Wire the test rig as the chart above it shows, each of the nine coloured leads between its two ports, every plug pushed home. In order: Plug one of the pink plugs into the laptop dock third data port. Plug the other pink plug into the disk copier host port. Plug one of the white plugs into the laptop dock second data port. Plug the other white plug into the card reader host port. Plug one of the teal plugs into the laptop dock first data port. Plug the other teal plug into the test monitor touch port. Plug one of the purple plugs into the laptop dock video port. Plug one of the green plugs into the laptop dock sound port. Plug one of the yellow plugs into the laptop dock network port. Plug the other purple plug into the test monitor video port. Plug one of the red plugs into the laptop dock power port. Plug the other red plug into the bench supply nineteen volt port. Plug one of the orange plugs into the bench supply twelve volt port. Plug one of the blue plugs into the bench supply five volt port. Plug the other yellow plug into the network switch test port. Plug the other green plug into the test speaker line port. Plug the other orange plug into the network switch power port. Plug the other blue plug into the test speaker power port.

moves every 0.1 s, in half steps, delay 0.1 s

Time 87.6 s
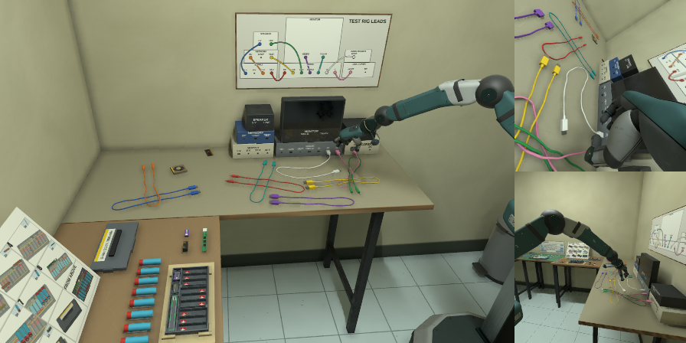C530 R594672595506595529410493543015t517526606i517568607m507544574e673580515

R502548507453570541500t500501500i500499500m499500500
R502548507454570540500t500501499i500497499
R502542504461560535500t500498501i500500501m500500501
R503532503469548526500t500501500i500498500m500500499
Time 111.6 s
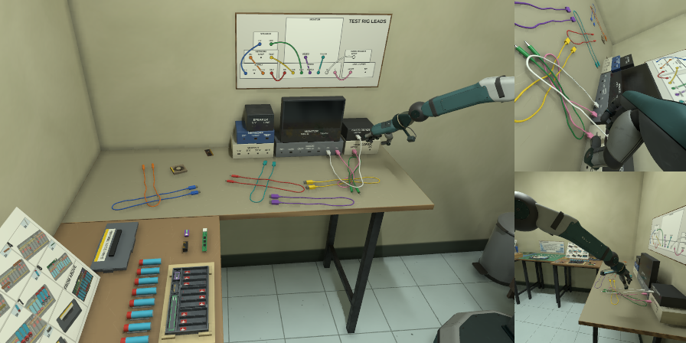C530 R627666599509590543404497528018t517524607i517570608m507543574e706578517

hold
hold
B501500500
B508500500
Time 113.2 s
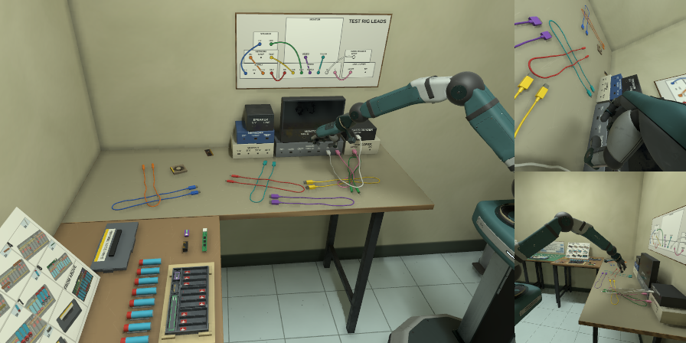C530 R566666592510591541404497529018t517524607i517570608m507543574e649577511

B558500500
B551500500
B542500500
B532500500
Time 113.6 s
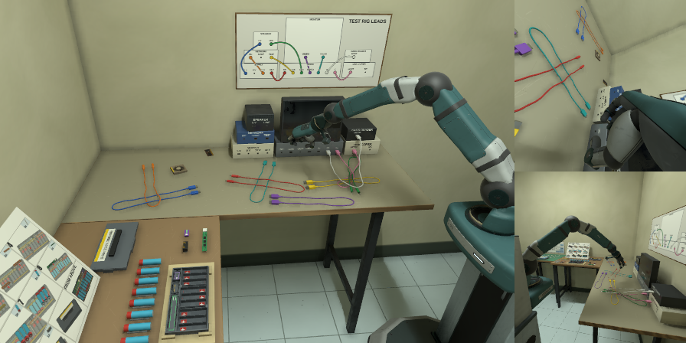C530 R543666590510591541404497529018t517524607i517570608m507543574e624577508

B521500500
B510500500
hold
hold
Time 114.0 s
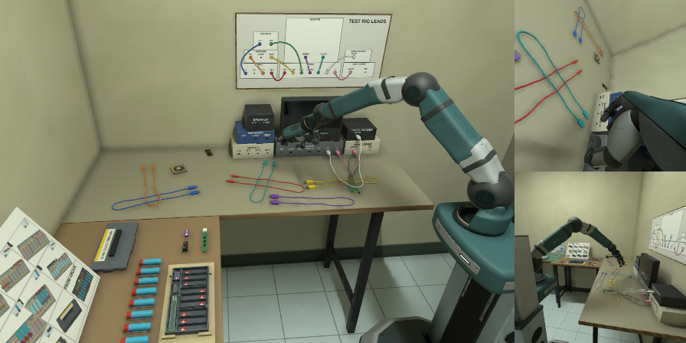C530 R536666589510591541404497529018t517524607i517570608m507543574e615577507

hold
hold
R490512515499502501500t499491501i498509501
R478526531497504500500t498486510i498515513
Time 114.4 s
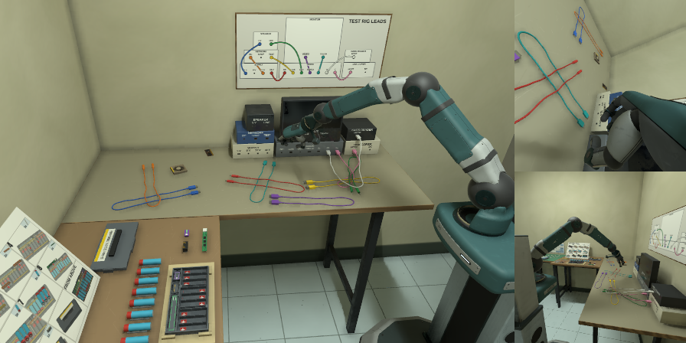C530 R536666589510591541404497529018t517523607i517570608m507543574e615577507

R463544550494506500500t499484514
R453554562494506500500
R450558568495508503500t498495506i500504503
R449558567496508504500t497499501
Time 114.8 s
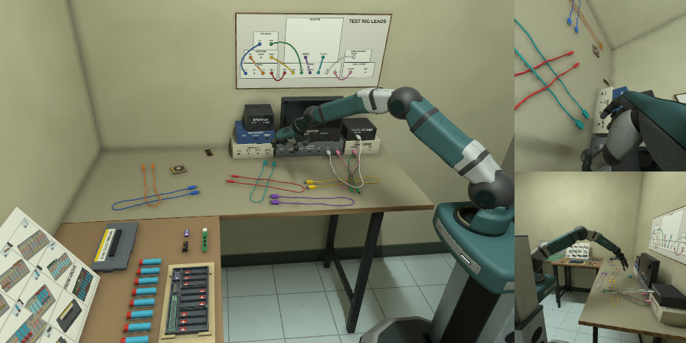C530 R528675600511592537406498533043t515507620i515585621m507543574e609590514

R457550558497506503500t499500500
R467536543499504501500t501500499
R483518522
hold
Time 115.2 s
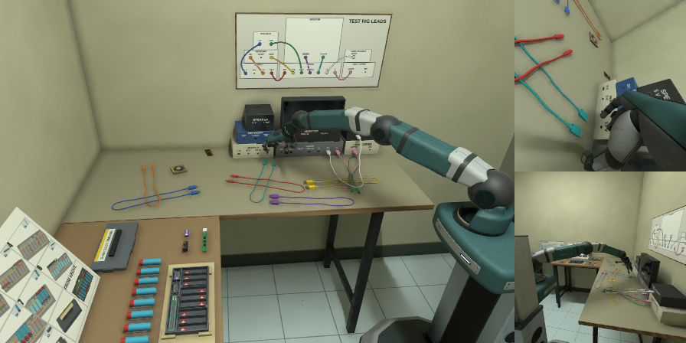C530 R520684611512593534407498537044t514506620i515588622m507543574e603616522

hold
hold
R511520491499502501500
R524536481
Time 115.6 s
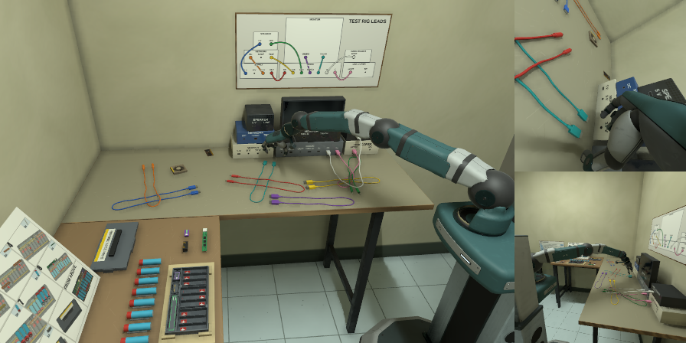C530 R520685611511593534407497537044t515506620i515588622m507543574e602619522

R529544480501502501500
R525546484
R512542492
R503534497
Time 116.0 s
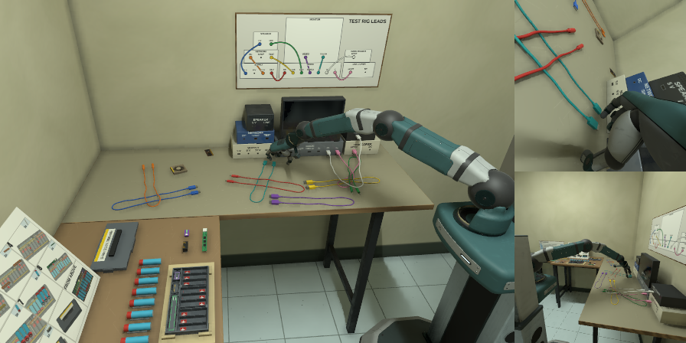C530 R525694607511593535408497538044t515506620i515588622m507543574e604612522

R494518500
R489506501500500500500
R475504504500498500500t500500501
R463504505
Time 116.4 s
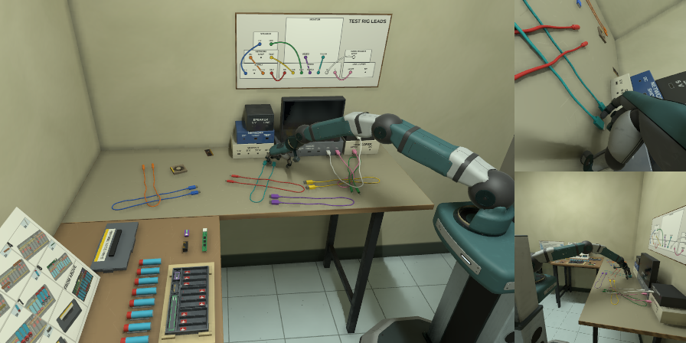C530 R524697607511593534407497538045t514505620i515588622m507543574e603615522

R458500505500496500500
R462492504t502502500
R480474501
R503458500t501503498i500496494
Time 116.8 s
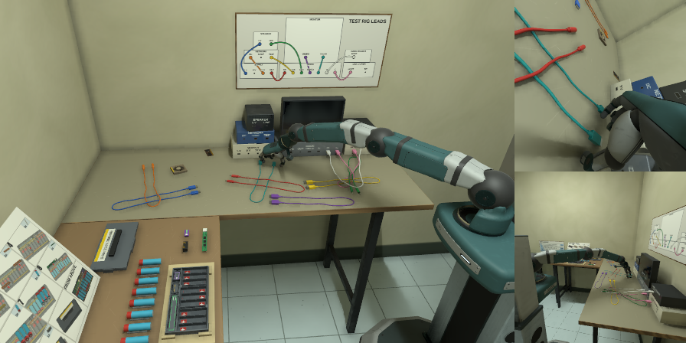C530 R517696608510593534407497536045t514506621i515588622m507543574e601627522

R516458509501502501500t501510489i501488486
R519472517500504500500t501512486i501489487
R512490516t501510488i501490492
Rt501508494i501491498
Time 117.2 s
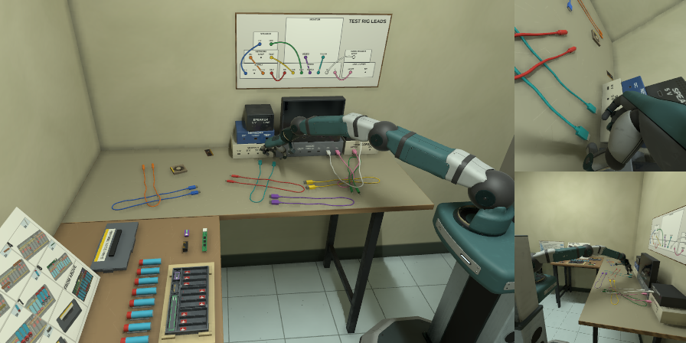C530 R520689611511593534407497537028t516517610i516576609m507543574e602621522

Ri501495499
Ri501495500
hold
hold
Rt501503500i500499500
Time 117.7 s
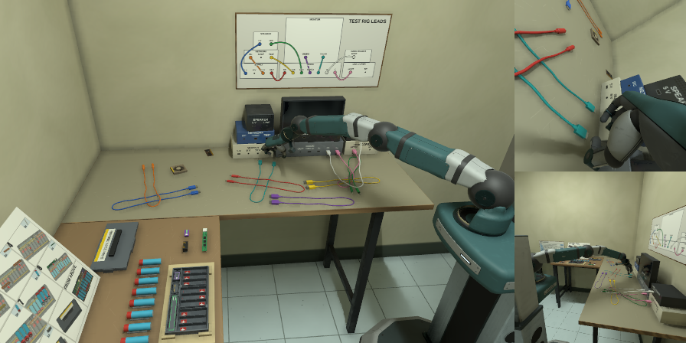C530 R520689611511593534407497537018t517523606i517568608m507543574e602622523

hold
hold
R500528497t500499499i500498499
R501554496t500501499i501496498m500500498
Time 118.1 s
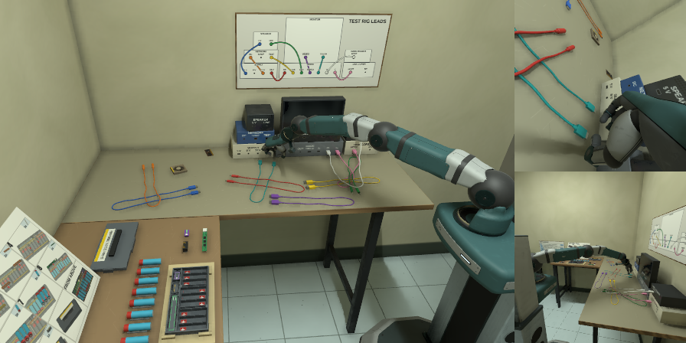C530 R520689611511593534407497537014t517526606i517567608m507543574e602622523

R500562497t499500500i500499500m500501500
R499548499t500503500i500498500m500500499
R500528497t500501501i499502501m500500501
hold
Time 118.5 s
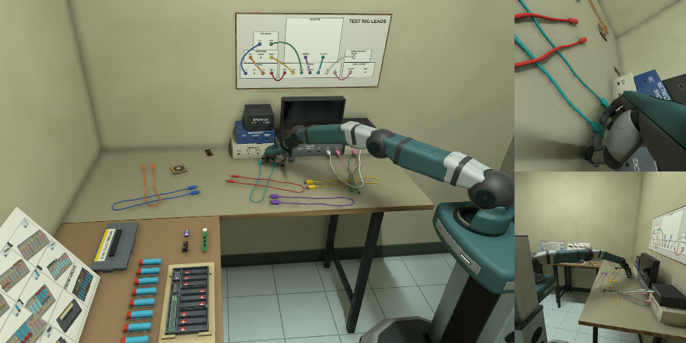C530 R520701610511593534407497537012t517527606i518565607m507543573e601628523

R500502500
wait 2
R500500500t501499501
Rt501504501i500496501
R499498501t501505500
